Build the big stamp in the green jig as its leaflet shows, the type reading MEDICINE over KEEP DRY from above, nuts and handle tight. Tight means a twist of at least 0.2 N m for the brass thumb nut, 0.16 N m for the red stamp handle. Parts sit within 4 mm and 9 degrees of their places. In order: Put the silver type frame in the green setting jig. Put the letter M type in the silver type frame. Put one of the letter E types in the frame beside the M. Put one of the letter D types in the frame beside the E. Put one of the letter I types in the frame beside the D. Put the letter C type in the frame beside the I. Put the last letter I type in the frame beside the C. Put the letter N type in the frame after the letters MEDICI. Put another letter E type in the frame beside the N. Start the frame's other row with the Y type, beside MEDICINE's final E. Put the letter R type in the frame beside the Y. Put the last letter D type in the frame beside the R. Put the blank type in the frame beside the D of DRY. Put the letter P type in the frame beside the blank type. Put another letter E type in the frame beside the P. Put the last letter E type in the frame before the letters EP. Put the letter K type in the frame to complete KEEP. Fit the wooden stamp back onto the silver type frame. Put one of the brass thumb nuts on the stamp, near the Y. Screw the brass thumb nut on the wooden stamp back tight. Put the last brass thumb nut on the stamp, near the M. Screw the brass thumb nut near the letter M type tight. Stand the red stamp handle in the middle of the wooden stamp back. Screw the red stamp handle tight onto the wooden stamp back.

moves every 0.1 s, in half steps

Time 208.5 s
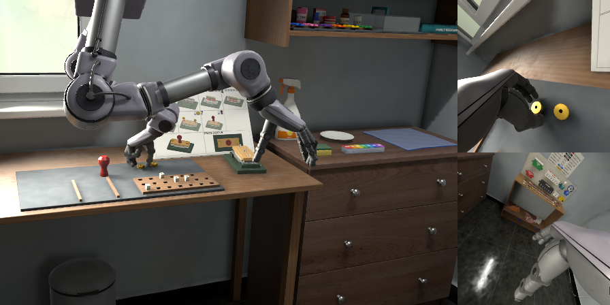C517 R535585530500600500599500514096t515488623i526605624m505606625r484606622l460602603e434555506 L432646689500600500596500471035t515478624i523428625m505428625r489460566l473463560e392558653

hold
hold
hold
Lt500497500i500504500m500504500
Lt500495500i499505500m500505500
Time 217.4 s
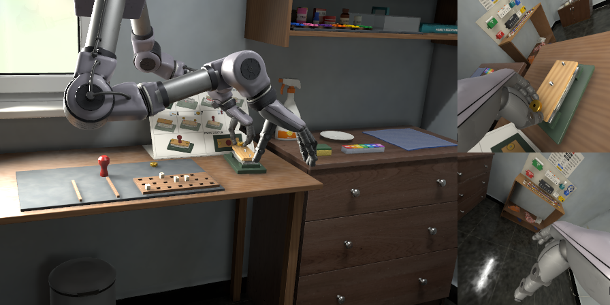C517 R535585530500600500599500514096t515488623i526605624m505606625r484606622l460602603e435555506 L520635734499600500402499518026t515474625i522433626m505433626r488457556l472460550e435554705

L502500499501412497500i500497500m500499499
L503500498501412497500i500499500
L503498498502412499500m500499500r500502504l500502504
L502500499502412499500t500499500i500501500r500503506l500501504
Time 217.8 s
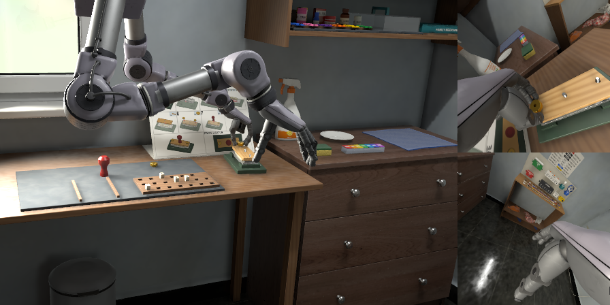C517 R535585530500600500599500514096t515488623i526605624m505606625r484606622l460602603e434555506 L520634734499600499412499453028t515475625i522431626m505433625r488458558l473461553e429560692

L502500499503410498500r500502507l500501504
L503500498503404501500r500501506l500501505
L504500499503396501500
L504500499503396501500r500500503l500501503
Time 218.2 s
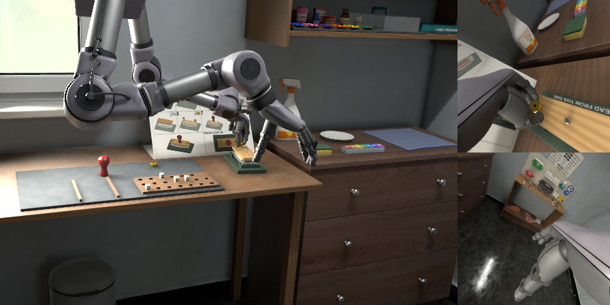C517 R535585530500600500599500514096t515488623i526605624m505606625r484606622l460602603e434555506 L521635734500600499467500406027t515474625i522432626m505432625r489460565l473462558e437564681

L503500501503396501500l500500502
L503498501501394502500
L503498501501396502500
L501498502501400502500
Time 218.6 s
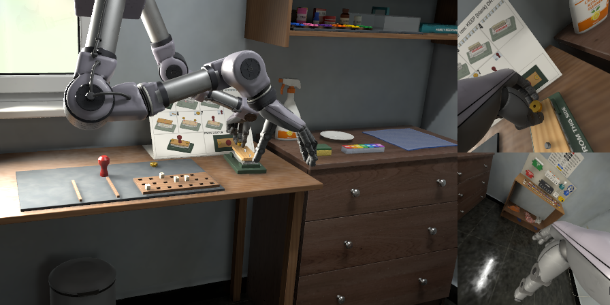C517 R535585530500600500599500514096t515488623i526605624m505606625r484606622l460602603e434555506 L521635735501600500543500410027t515474625i522432626m505432625r489460566l473462560e459560677

L500498500499406503500
L500498500499430503500
L502496499499470503500
L496500498499492503500
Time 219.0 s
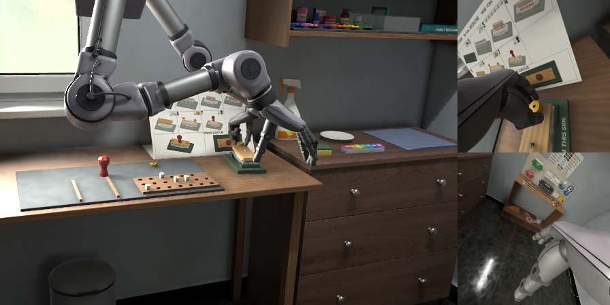C517 R535585530500600500599500514096t515488623i526605624m505606625r484606622l460602603e434555506 L521634735500600500575500433027t515474625i522432626m505432625r489460566l473462560e477550680

hold
L502498499i500502500
L502498499500502500500t500496500i500505500m500504500
L499498498500506500500t500495500i499506500m500505500
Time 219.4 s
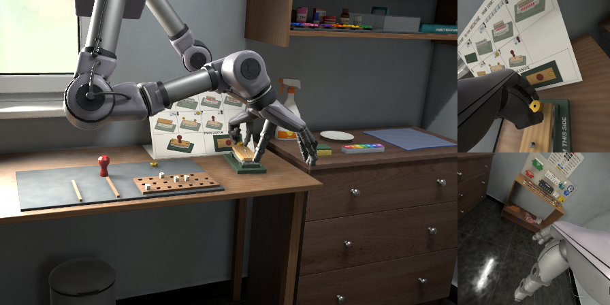C517 R535585530500600500599500514096t515488623i526605624m505606625r484606622l460602603e434555506 L521634735500600500574500433023t515472625i522434626m505434625r489460566l473462560e477549680

L497498499500514500500t500495500i499507500m500505500
L499500498500524500500t499500500i500501499m500505500
L499502498500548500500t500493498i500505498m500502499
L502502499500580500500t501484495i499510497m500505497r500500497l500500498
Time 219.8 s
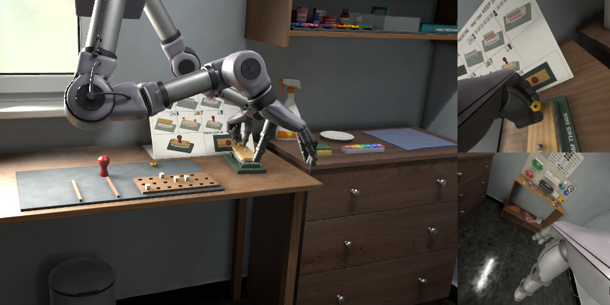C517 R535585530500600500599500514096t515488623i526605624m505606625r484606622l460602603e434555506 L521634734499600500552500415020t515471625i522435626m505437625r489460566l473462560e468555678

L499502498500602500500t502476492i499514496m500508496
L499500498500608500500t502477492i499515496m500509496r500500497l500500497
L499500498499608498500i499515495m500510496r500500497
L498500501501606497500l500500498
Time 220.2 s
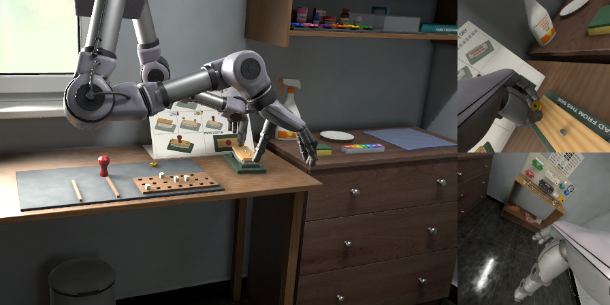C517 R535585530500600500599500514096t515488623i526605624m505606625r484606622l460602603e435555506 L520634734499600500475500403018t515469624i522436626m505438625r489460562l473462556e445563678

L498500501501610497500m500509496r500500497l500500498
L498500501499608498500r500500497l500500498
L498500501499604498500
L500500500499594498500r500499497l500499498
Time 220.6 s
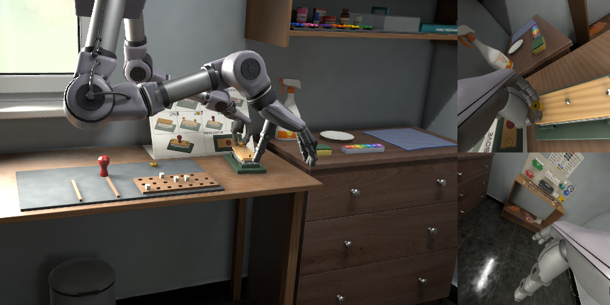C517 R535585530500600500599500514096t515488623i526605624m505606625r484606622l460602603e435555506 L520634734500600501414500450018t515470624i522436626m505438625r488460558l473462554e430562688

L498500501497586499500
L498500501497586499500
L498500501497584499500t504478492r500499499l500499498
L498500501498588501500
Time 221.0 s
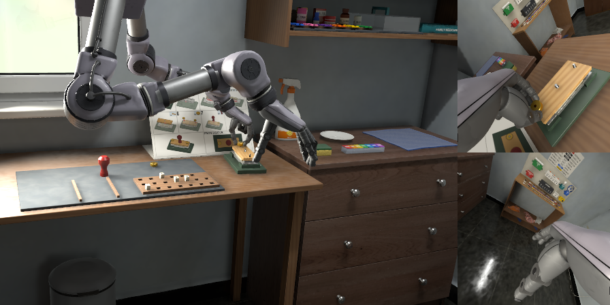C517 R535585530500600500599500514096t515488623i526605624m505606625r484606622l460602603e434555506 L520634734500600501401500512017t515469624i522436626m505438625r488458556l472461552e430556701

L498500501498590501500
L498500501497590502500
L499500503496584501500
L499500503497580499500
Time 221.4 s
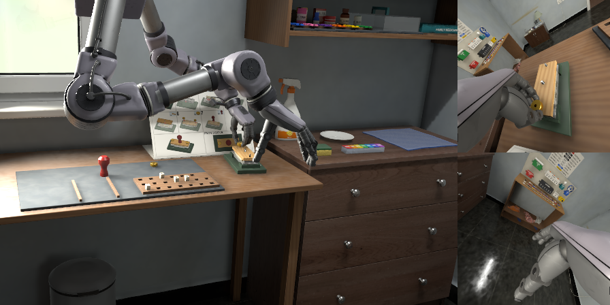C517 R535585530500600500599500514096t515488623i526605624m505606625r484606622l460602603e434555506 L520634735501600501429500570017t516469624i522436626m505438624r488458556l472461551e447550708

L498498501498560501500
L499498498499528503500
hold
L497500499498500501500
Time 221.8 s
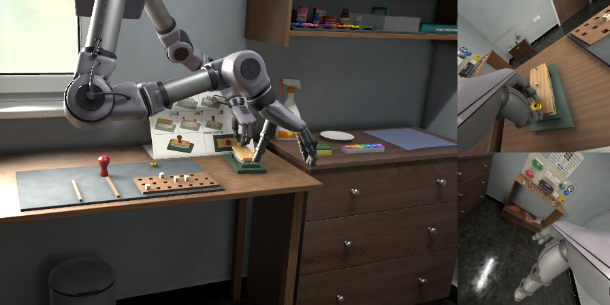C517 R535585530500600500599500514096t515488623i526605624m505606625r484606622l460602603e434555506 L520634734501600500444500583018t516470624i522436626m505438624r488458556l472461551e460545708

L498500501498500501500
hold
hold
L499500498500496500500t501489497i499508498m500504499
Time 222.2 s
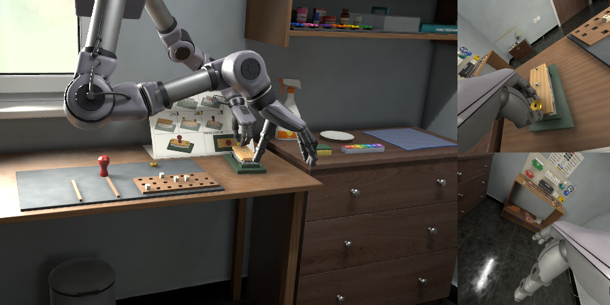C517 R535585530500600500599500514096t515488623i526605624m505606625r484606622l460602603e434555506 L520634735500600500444500583018t516470624i522436626m505438625r488458556l472461551e461544708

L499500498500490500500t501500500i500501500m500501500
L497500499500474500500t500501500i500499500m500499500
L497500499500456500500i500499500
L497502499501428502500i500499500m500499500
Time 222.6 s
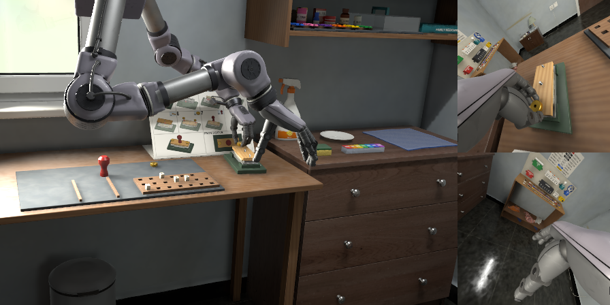C517 R535585530500600500599500514096t515488623i526605624m505606625r484606622l460602603e435555506 L520634735500600500424499565022t515472624i522434626m505436625r488458556l472461551e450548708

L499502498500408500500t501500500i500499500
L498500497501404497500t501503499i500496499m500498499
L499498498501406497500t500503500m500498499
L502498499501412497500t500502500i500498500
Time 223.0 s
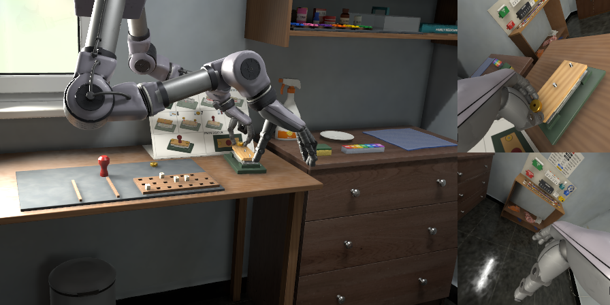C517 R535585530500600500599500514096t515488623i526605624m505606625r484606622l460602603e434555506 L520634734499600500400499501028t516474624i522431625m505433625r488458556l472461551e431555702

L503498498501412497500m500500499
L503500498502412499500m500500501r500501503l500501503
L503500498503410498500i500501500m500500501r500501505l500501504
L502500499503406498500r500501504
